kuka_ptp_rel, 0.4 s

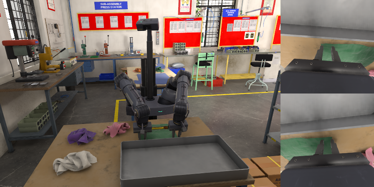R joints -1 66 13 52 -29 83 21, 584 -134 29, -27 0 -96, -1 -100 0, 22. L joints -12 69 -2 48 -14 82 17, 587 85 30, -26 0 -96, -1 -100 1, 26. Torso joints 480. Base. Camera 1583 -213 665, -95 7 -32, 8 100 -3

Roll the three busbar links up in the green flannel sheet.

R: PTP_REL {A1 0.32, A2 1.31, A3 -0.33, A4 -0.26, A5 -0.16, A6 -1.18, A7 -0.16}
L: PTP_REL {A1 0.42, A2 1.29, A3 -0.10, A4 -0.26, A5 -0.01, A6 -0.98, A7 -0.16}
L: GRIP(22.4)
